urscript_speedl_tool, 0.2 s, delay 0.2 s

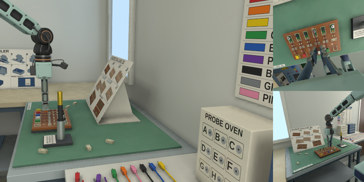R -368 285 1055, 0 100 1, 34 1 -94, 13. Base. Camera 374, 1 20 98, 100 -3 0

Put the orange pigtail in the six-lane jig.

speedl(in_tool([-0.047, 0.110, 0.048, 0.00, -0.01, 0.02]), a=5)
rq_move(242)
set_base([0.000, 0.000, 0.00])
